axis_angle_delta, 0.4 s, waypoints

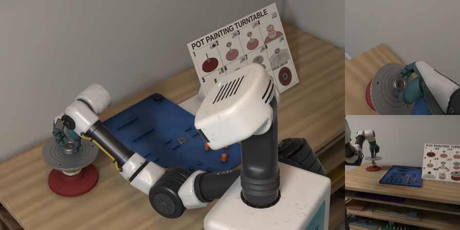R 697 -180 871, 0 0 -100, 100 -9 0, 33, tips 16 22 124, 25 70 125, 7 70 125, -10 43 55, -22 42 51. Base. Camera -233 656 1930, 45 -65 -62, -82 -57 0

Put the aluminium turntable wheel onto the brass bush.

position: 0.0 0.6 -1.4; rotation: -0.28 0.13 -0.95 0.9; gripper: 1.9; thumb: 0.5 4.0 -1.6; index: -0.3 -2.2 -0.7; middle: -0.1 -1.8 -0.7; ring: 0.0 -0.1 0.0; little: 0.0 0.0 0.0
base: 0.0 0.0 0.0
